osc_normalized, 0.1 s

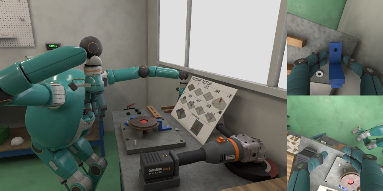R 406 -368 221, 0 0 -100, -82 57 0, 37, tips 0 -28 145, 12 27 146, -12 27 146. L 681 438 20, 9 4 -100, 71 70 9, 39, tips 0 29 146, 12 -27 147, -12 -28 147. Base. Camera 730 -902 455, -26 93 -26, 96 27 -1

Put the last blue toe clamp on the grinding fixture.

[0.000, 0.000, 0.000, 0.000, 0.000, 0.000, 0.41, 0.000, 0.000, 0.000, 0.000, 0.000, 0.000, 0.000, 0.000, 0.000, -0.018, -0.016, -0.006, -0.006, 0.019, 0.000, 0.38, 0.000, 0.000, 0.000, 0.000, 0.000, 0.000, 0.000, 0.000, 0.000, 0.000, 0.000, 0.000]
